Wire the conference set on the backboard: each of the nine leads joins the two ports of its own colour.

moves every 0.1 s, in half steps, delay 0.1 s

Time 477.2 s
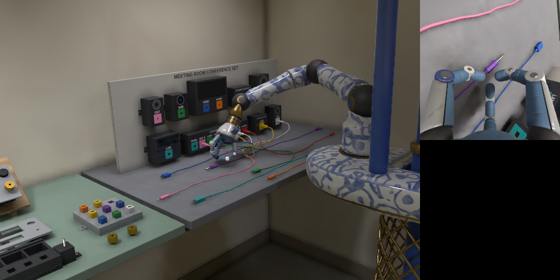C514 R501613637458582461411472536019t500482632i515509633m485509632e604536662

R495508493500496500500
R496508491500496500500
R497508494
R497510496502498501500
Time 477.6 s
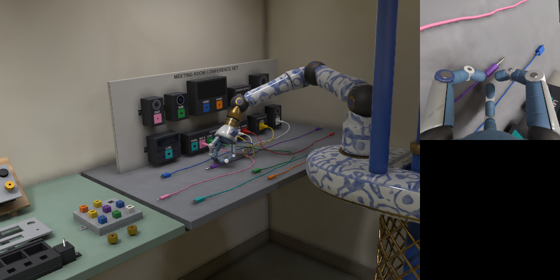C514 R500615635459582459410472533019t500482632i515509633m485509632e602538662

R497510496
R497510496
R497510496
R498512499
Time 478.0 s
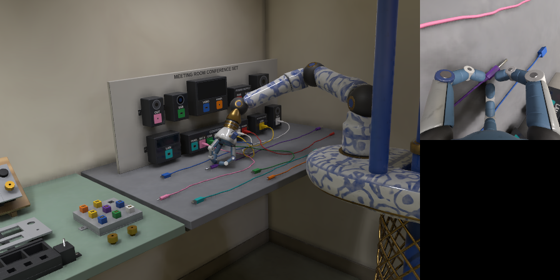C514 R499617634459582460410471532019t500482632i515509633m485509632e601539662

R500512500
R500512500
R500500500t500500501
hold
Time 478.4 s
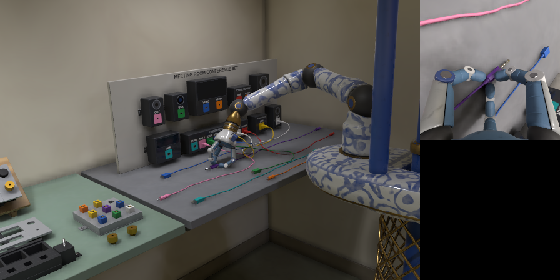C514 R499619634459582460410471532019t500483631i515509633m485509632e600539662

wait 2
R500500500
hold
Rt500501500i498498499m501499500
R500502500t500505500i495497499m504497500
R498504499
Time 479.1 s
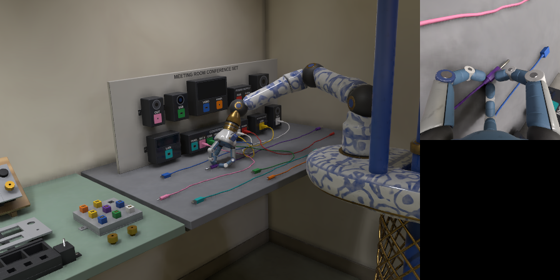C514 R499618634459582460410471532018t500483633i514509633m486509632e600539662

R498506499t500505500i500499500m504497500
R500508500498500499500t500504500i501500500m500500501
Rt500503497i495496497m505497496
Rt500502497
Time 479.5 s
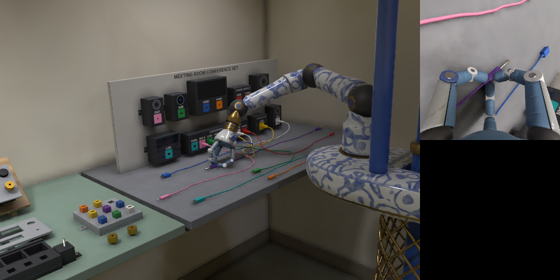C514 R499619634459582459410471533013t500488633i514509632m488508633e600540662

hold
Ri496498499m504497497
Rt500502499i498499501
hold
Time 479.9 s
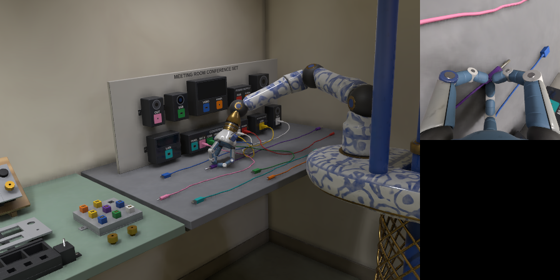C514 R499619634459582459410471533009t500488631i511506629m489507631e600540662

R501500498
R502494501
R503486504i498500501
R506478506m503497498
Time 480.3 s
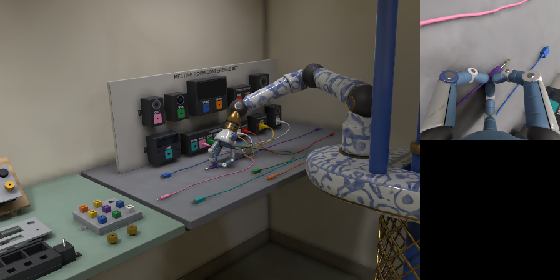C514 R499618634459582459410472533008t500488632i511506631m490506631e601539662

R510474507t500504498i497499499m504497498
R509472509i497498499m504496498
R507474508t500505498i496497498m505496497
R508482506t500505498i495497497m506496496
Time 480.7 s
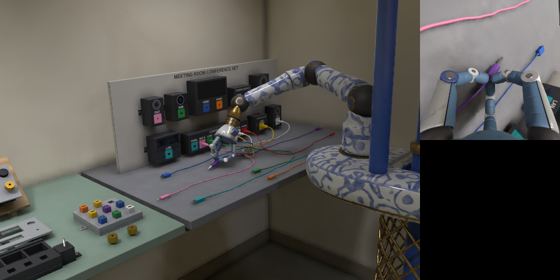C514 R501613636459582459410471532004t500489631i508505630m491506631e603536662

R504490505t500505497i496497497m507495495
Rt500506496i495497496m508494494
R500498500t500507496i495497497m509494494
Ri494497497m510493493
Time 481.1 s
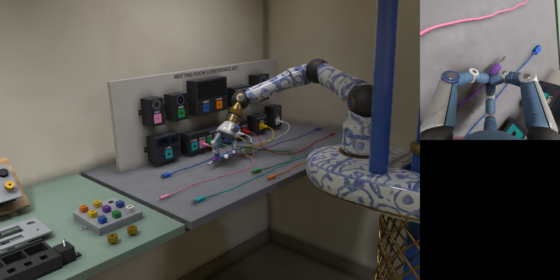C514 R502611637460582459410472532002t500490632i506503629m492506632e604535662

R500498500t500508495i494496496m510493492
R503482504500504500500t500509494i492496495m511492491
R509462509499512502500i492495494m512492490
R519442519499522502500e545456497
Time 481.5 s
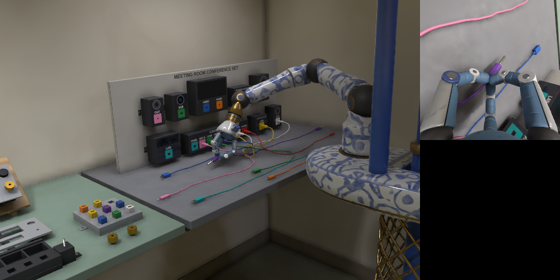C514 R502609637459582460411472534001t500491632i505503629m492506632e606532662

R526432527498530504500
R528442533498536504500
R527458535496536503500
R527474539496536503500
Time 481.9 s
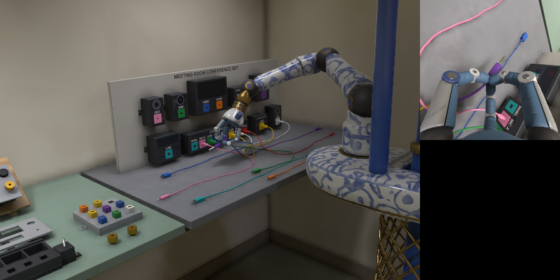C514 R507597643449580470421470554001t500491632i505503629m492506633e617520660

R529484543498536504500
R531492544498538504500
R531496544498538504500
R529498543498536504500t500511492i491495493m514491488
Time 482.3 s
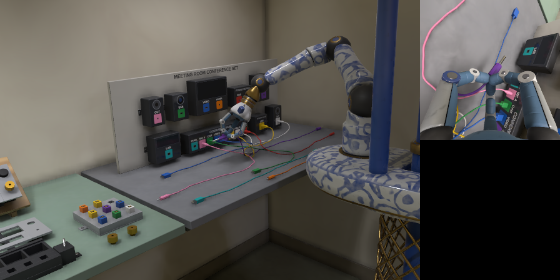C514 R513594652441579483439470573001t500491632i505503629m492506633e624510655

R529500543501536503500t500510494i492495495m512491490
R531500544501536503500
R529500543501536503500t500511492i490494493m514490488
R531500544500538504500i490494492
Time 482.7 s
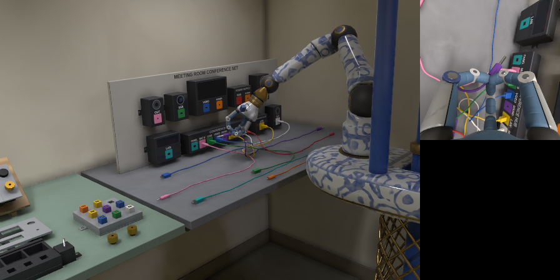C514 R519594662436577499461469586001t500491633i505503630m492506633e625500648

R529500543501538503500t500512492m515490487
R529500543501538503500t500513490i488493490m516489485
R528502542501536503500t500514489i487492488m518488483
R529508540501536503500
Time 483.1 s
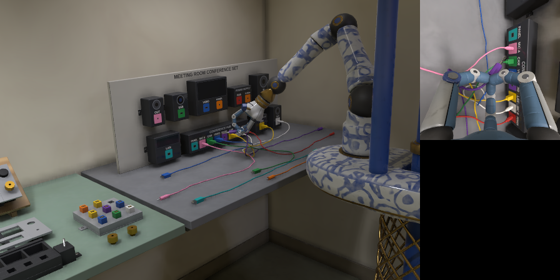C514 R525594671437575517487468594001t500491633i505503630m492506633e619491639

R527512539501536503500
R523520537501538503500
R521528538502538501500e418488463
R506534540502538501500
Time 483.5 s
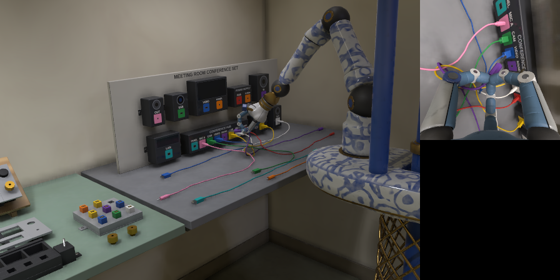C514 R530597680441574533512468594001t500491633i505503630m492506633e607487632

R492540541504538502500
R478542541504534500500
R471540537503530499500
R472532528503524499500
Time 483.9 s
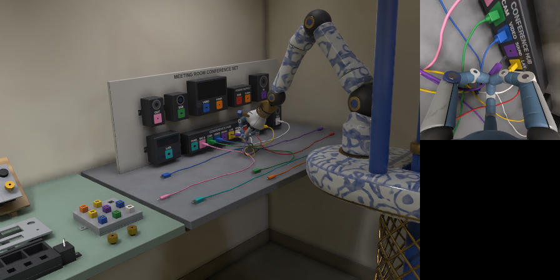C514 R529605689450572548536467587001t500491633i505503630m492506633e589492630

R476526519503516499500
R485516508503510499500
R494508503500504500500t500511492i490494492m515490487
R498502499i491494493m513490488
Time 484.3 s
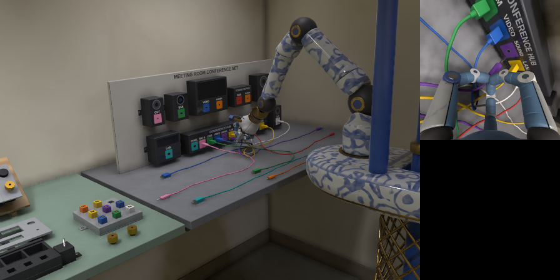C514 R525609693455571554545466583001t500491633i505503630m492506633e581496628

hold
hold
hold
hold
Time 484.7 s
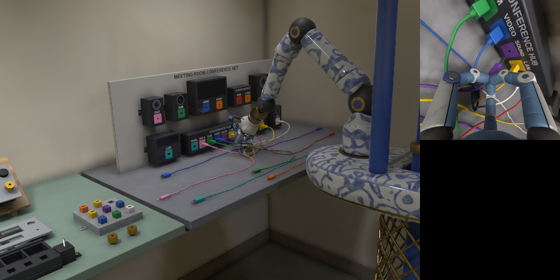C514 R525609693455572554545466583001t500491633i505503630m492506633e581496628

hold
R496498500502500501500
R492496502504500502500
R492496502505500503500
R492496502
R492498502503500504500
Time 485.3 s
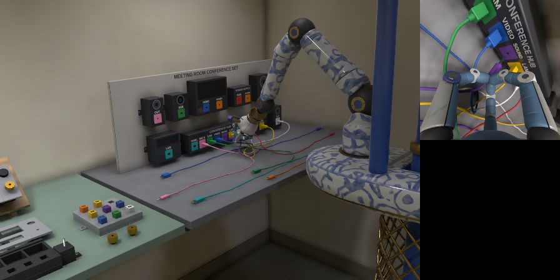C514 R523608694454570555546465582001t500491633i505503630m492506633e580496628

R492498502503500504500
R495500504
R498502504
R500506504
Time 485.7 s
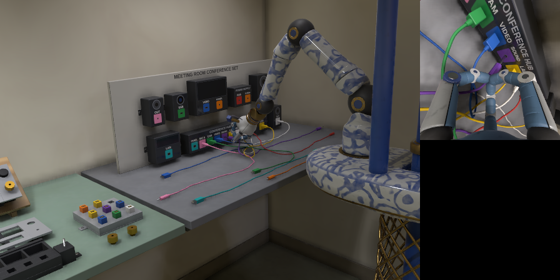C514 R522608695453568556546465581001t500491633i505503630m492506633e580497628

R500506504
R500504504
R499502506
R497500505
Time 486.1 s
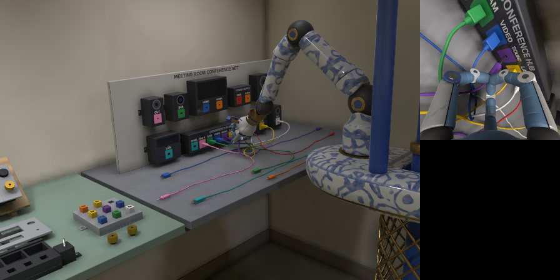C514 R522609695453568556546465581001t500491633i505503630m492506633e580498629

R495500504
R496498503
R496498503
hold
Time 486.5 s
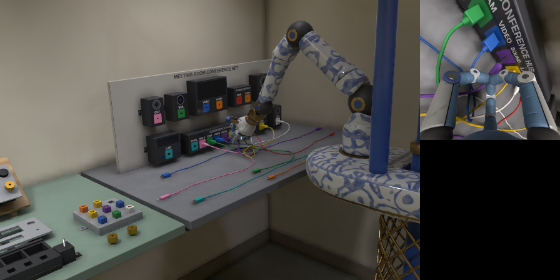C514 R521609696453568556546465581001t500491633i505503630m492506633e579498629

hold
hold
R498500504
R494500508
R489500512
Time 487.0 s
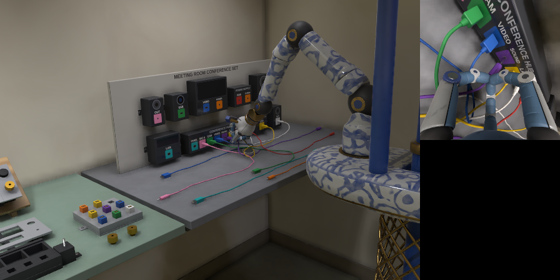C514 R520609697453568556546465581001t500491633i505503630m492506633e579499630

R486500513
R485498515i490494493m514490488
R484500517t500512491i489493491m516489486
R483498518t500514490i487492489m517488484
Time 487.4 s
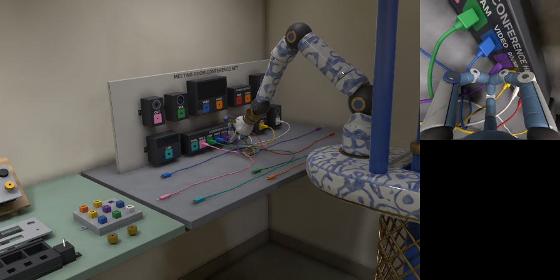C514 R518609699453569556546465582001t500491633i505503630m492506633e578500630

R481498519t500514489m518488483
R481498519
R485500515
hold
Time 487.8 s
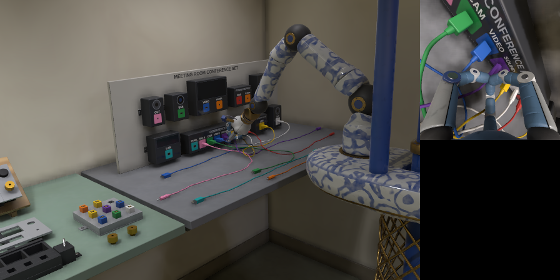C514 R516609701453569556546465582001t500491633i504503629m491506633e577501631

hold
R497498501
R502498496t500509492i493495494m513492488
R502498496502500501500t500500497i503501500m502498495
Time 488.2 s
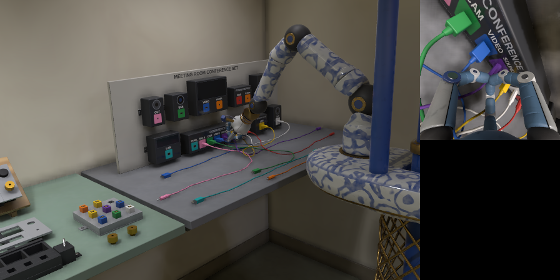C514 R516609701453568556546465581000t500491633i504503630m491506634e578501631

R502498496t500493500i510505503m494502499
Rt500491500i511506503m493503499
R502496496500498500500t500491501i509505503m492503501
R509488491500496500500t500493500m496502501
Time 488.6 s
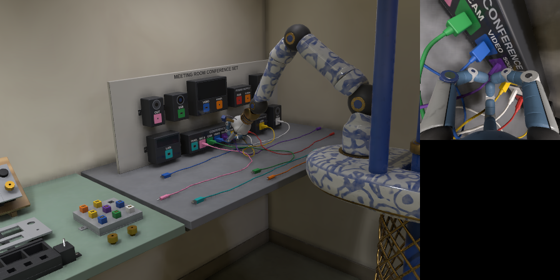C514 R516609701453568556546464581014t500485633i513507632m487508632e578501631

R517474484500492500500
R526456473498488499500
R535448464498482499500t500501500m501500500
R543446448497472496500t500503500
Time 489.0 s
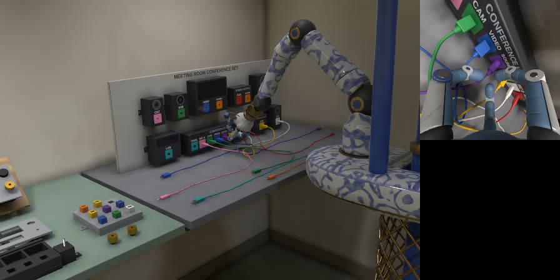C514 R520603697450568553540465584022t500479632i515509633m484509633e587493630

R549452438497464496500
R546468434497460496500
R539486435496458498500
R533498434496458498500
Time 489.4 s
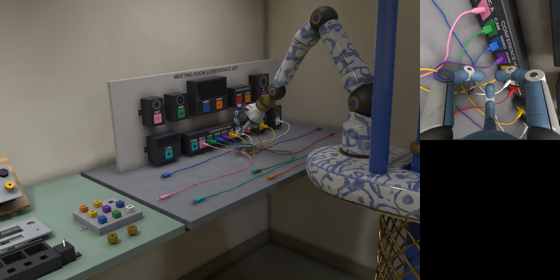C514 R529595683440570539518464592019t500482632i515509633m485509633e608486632

R530502435496458498500
R525504432497458496500
R522506433497458496500
R520506432499458497500
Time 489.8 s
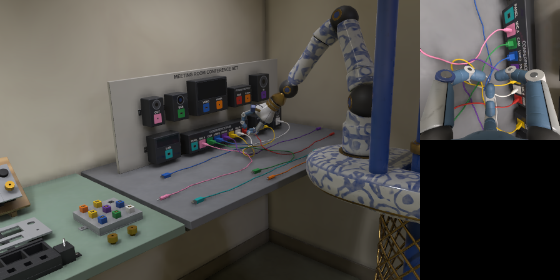C514 R535596669434573519489466593019t500482632i515509633m485509633e627489638

R520506432499460497500
R518506432499460497500
R516506432499458497500e599596548
R519504431499458497500e588600542
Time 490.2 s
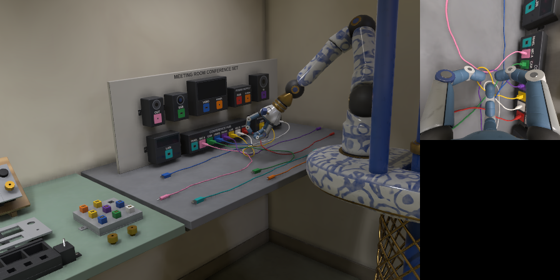C514 R539597654434575500462467586019t500482632i515509633m485509633e646503646

R520504432499460497500
R520506432499458497500
R521508430500458496500
R521506430502458496500
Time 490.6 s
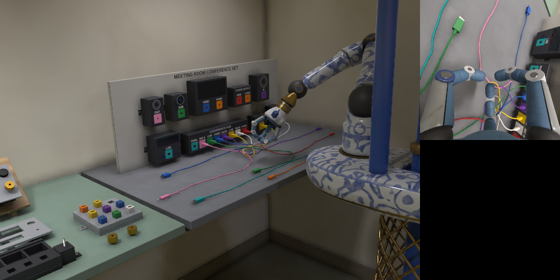C514 R544598639438576481438468571019t500482632i515509633m485509633e656518651

R521506430502460496500
R521506430500460496500
R523506431500460496500e493538517
R521506430502458496500e492534519
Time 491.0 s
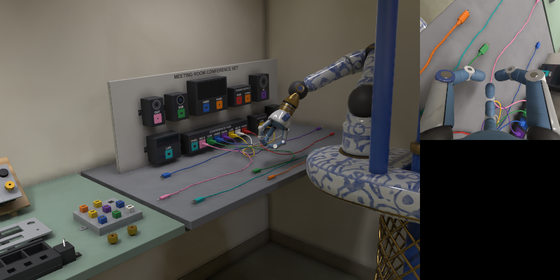C514 R549600624448578465419469550019t500482632i515509633m485509633e657525654

R521506430502460496500e482526517
R519510431502460496500
R515516433502460496500
R508530447502464496500
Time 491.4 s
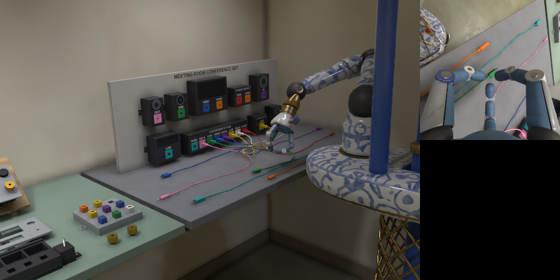C514 R553602609461580454408470524019t500482632i515509633m485509633e652529658

R498542461502470496500
R493544476501478498500
R490538485503484499500
R494522494
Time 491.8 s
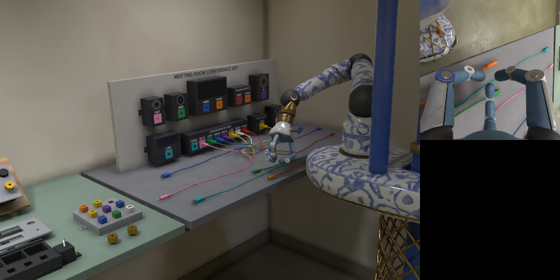C514 R553610602472581448404471506019t500482632i515509633m485509633e642533662

R496508498
R502500501500500500500
Re502512501
R500500500
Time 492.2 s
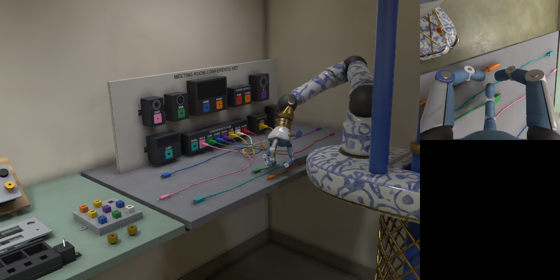C514 R553611602474581448404471503019t500482632i515509633m485509633e641535663

hold
hold
R499502497
R497504494500498500500
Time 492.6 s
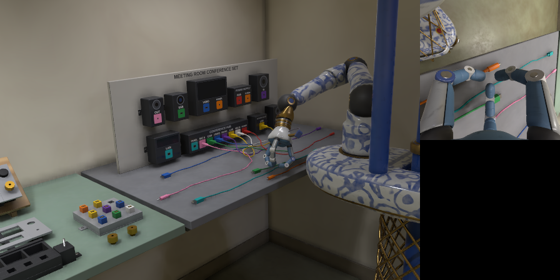C514 R553612601474581448404471503019t500482632i515509633m485509633e641535663

R496506491
R496508491500496500500
R498508490
R498506492499498502500
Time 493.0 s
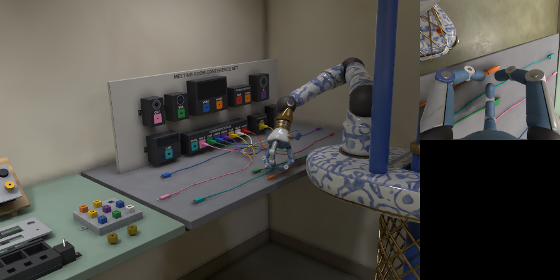C514 R552613600475581447404471501019t500482632i515509633m485509633e638536663

R498506492499498502500
R498508492500498500500
R498510492500498500500
R498510495500498500500
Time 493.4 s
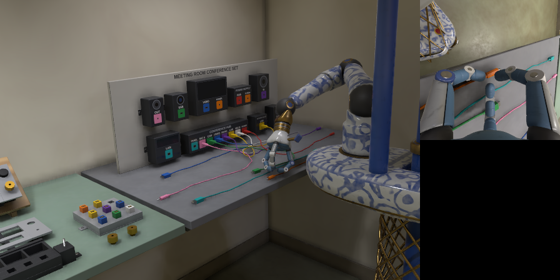C514 R552615598475581446404471500019t500482632i515509633m485509633e636537664

R497508496
R497510496
R497512496
R499512497
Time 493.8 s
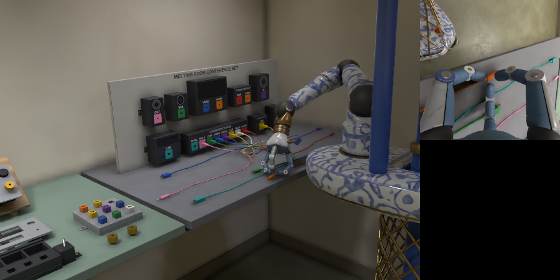C514 R551617597476581446404471499019t500482632i515509633m485509633e634538664

R498510499
R500510500
R500512500
R500500500
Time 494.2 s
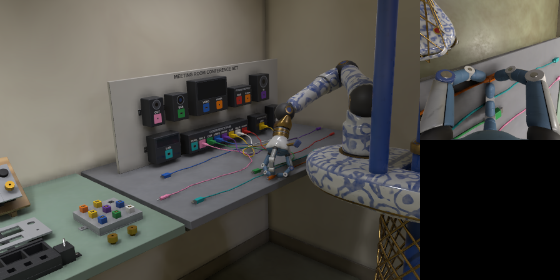C514 R551619597476581446404471499018t500484631i515509633m485509633e633538665

hold
Rt500499502
Rt500499501
hold
hold
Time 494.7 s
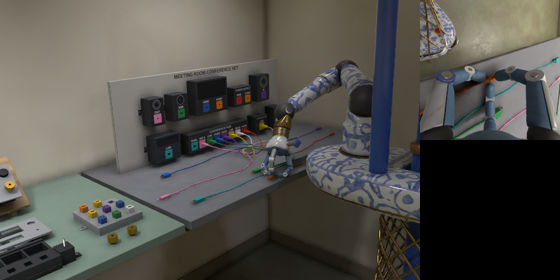C514 R551619597476581446404471499019t500483633i515509633m485509633e633538665

R501502498t500501500i499499500m501499500
R501504498t500505500i495498500m504497500
R501506498
R499506497t500504500i495498500m504497500
Rt500504500i495497500m504497500
Rt500499500i499499499m501499499
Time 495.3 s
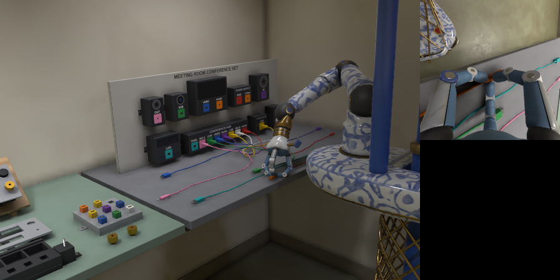C514 R551619597476581446404471499011t500487632i512507633m489507633e633538665

Rt500503498i494497496m505497496
Ri494496496m506496496
Rt500504498
Ri495497498m506496496
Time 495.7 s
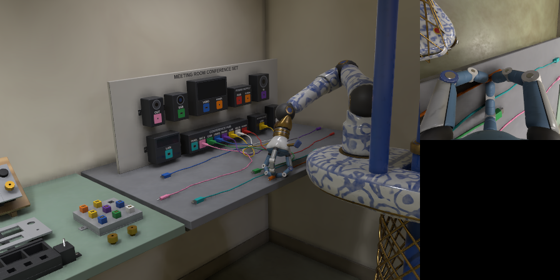C514 R551619597475581447404470499008t500488632i509505631m489507633e633538665

R500498500t500505497m507495495
R502492501i495498498
R504484505t500505497i495498498m507495495
R508476506t500506497i496498498m508495494
